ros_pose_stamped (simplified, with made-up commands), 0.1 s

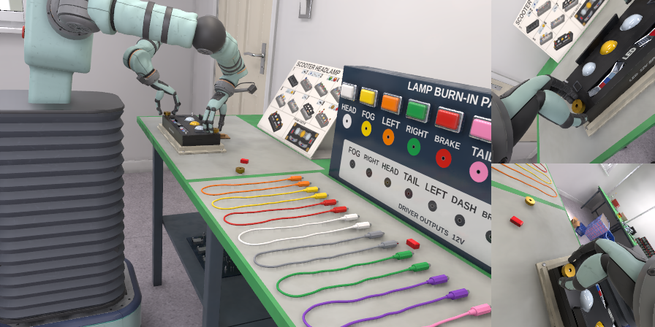R 442 -180 68, 0 1 -100, -84 -55 0, 33, tips 12 17 105, 18 62 105, 3 62 105. L 350 74 69, 2 1 -100, -100 2 -2, 33, tips 13 -16 104, 17 -62 105, 4 -62 105. Base. Camera 15 -1381 381, 39 87 -31, 92 -39 7
right_pose: {position: {x: 0.4417, y: -0.1803, z: 0.0678}, orientation: {x: -0.880, y: 0.474, z: 0.001, w: 0.002}}
right_gripper: {position: 0.0331}
right_thumb: {thumb_x: 0.0124, thumb_y: 0.0166, thumb_z: 0.1047}
right_index: {index_x: 0.0177, index_y: 0.0623, index_z: 0.1053}
right_middle: {middle_x: 0.0032, middle_y: 0.0623, middle_z: 0.1051}
left_pose: {position: {x: 0.3498, y: 0.0736, z: 0.0686}, orientation: {x: -0.698, y: 0.716, z: -0.002, w: 0.013}}
left_gripper: {position: 0.0331}
left_thumb: {thumb_x: 0.0127, thumb_y: -0.0164, thumb_z: 0.1042}
left_index: {index_x: 0.0174, index_y: -0.0623, index_z: 0.1053}
left_middle: {middle_x: 0.0036, middle_y: -0.0619, middle_z: 0.1052}
base: {forward: 0.0000, left: 0.0000, turn_left: 0.000}

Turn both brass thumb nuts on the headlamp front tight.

right_pose: {position: {x: 0.4419, y: -0.1811, z: 0.0680}, orientation: {x: -0.925, y: 0.381, z: -0.002, w: 0.000}}
right_gripper: {position: 0.0329}
right_thumb: {thumb_x: 0.0125, thumb_y: 0.0171, thumb_z: 0.1047}
right_index: {index_x: 0.0177, index_y: 0.0621, index_z: 0.1052}
right_middle: {middle_x: 0.0032, middle_y: 0.0617, middle_z: 0.1050}
left_pose: {position: {x: 0.3505, y: 0.0720, z: 0.0684}, orientation: {x: -0.756, y: 0.654, z: -0.002, w: 0.021}}
left_gripper: {position: 0.0334}
left_thumb: {thumb_x: 0.0129, thumb_y: -0.0166, thumb_z: 0.1042}
left_index: {index_x: 0.0171, index_y: -0.0626, index_z: 0.1052}
left_middle: {middle_x: 0.0036, middle_y: -0.0619, middle_z: 0.1051}
base: {forward: 0.0000, left: -0.0002, turn_left: 0.000}
